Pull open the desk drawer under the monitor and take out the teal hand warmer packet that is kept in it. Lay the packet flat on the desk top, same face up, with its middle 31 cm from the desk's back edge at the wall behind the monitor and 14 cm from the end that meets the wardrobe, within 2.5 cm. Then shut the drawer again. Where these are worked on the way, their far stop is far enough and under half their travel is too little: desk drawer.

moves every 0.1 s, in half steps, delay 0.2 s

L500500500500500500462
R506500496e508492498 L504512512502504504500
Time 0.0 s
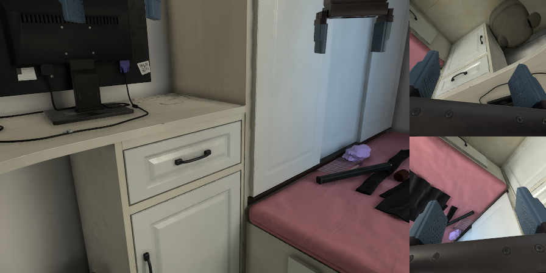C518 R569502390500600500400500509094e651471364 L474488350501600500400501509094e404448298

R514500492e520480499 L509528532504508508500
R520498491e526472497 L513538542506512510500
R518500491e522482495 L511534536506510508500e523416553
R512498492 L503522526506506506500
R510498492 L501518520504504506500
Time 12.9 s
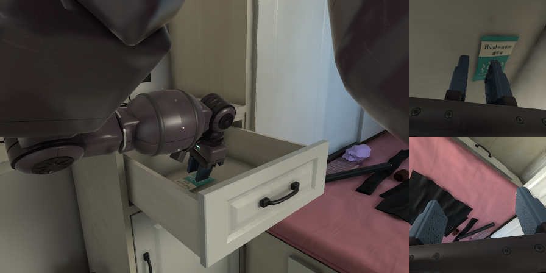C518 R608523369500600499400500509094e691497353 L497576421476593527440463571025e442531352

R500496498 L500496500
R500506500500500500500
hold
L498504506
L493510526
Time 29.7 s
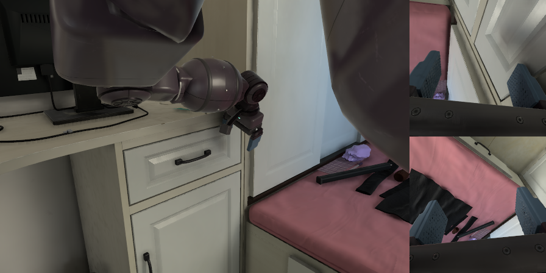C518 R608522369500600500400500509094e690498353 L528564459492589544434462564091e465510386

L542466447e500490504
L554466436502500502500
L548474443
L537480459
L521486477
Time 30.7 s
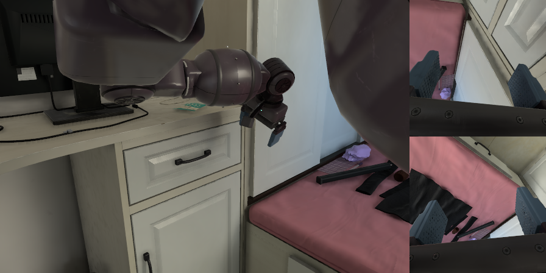C518 R608522369500600500400500509094e690498353 L540556445490589545434460564094e466509387

hold
hold
hold
hold
hold
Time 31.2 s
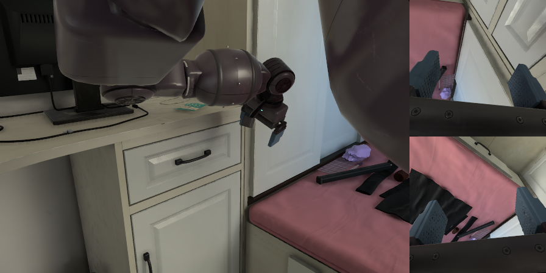C518 R608522369500600500400500509094e690498353 L540556445490589545434460564094e466509387

hold
hold
hold
hold
hold
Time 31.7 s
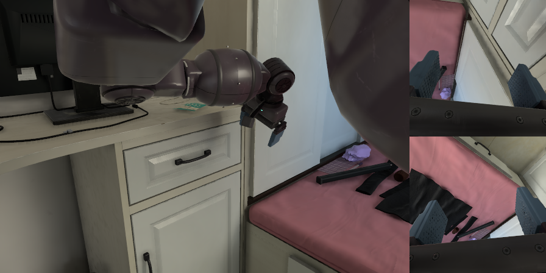C518 R608522369500600500400500509094e690498353 L540556445490589545434460564094e466509387

done
